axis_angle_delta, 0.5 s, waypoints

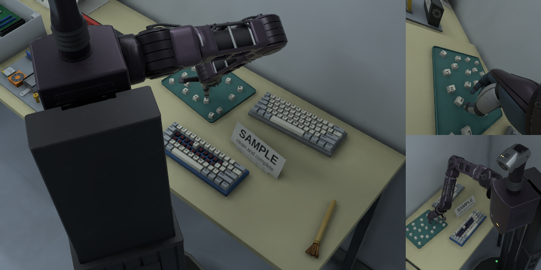R 368 -369 55, 0 0 -100, 92 -38 0, 11, tips 13 23 104, 13 56 105, 6 36 62, -8 33 55, -18 33 50. Base. Camera -781 -10 1260, 62 -18 -76, -31 -95 -2

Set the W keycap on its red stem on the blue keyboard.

position: 0.0 0.4 -3.6; rotation: 0.06 -0.02 1.00 2.3; gripper: 1.1; thumb: 0.0 0.0 0.0; index: 0.0 0.0 0.0; middle: 0.0 0.0 -0.1; ring: 0.0 0.0 0.0; little: 0.0 0.0 0.0
base: 0.0 0.0 0.0
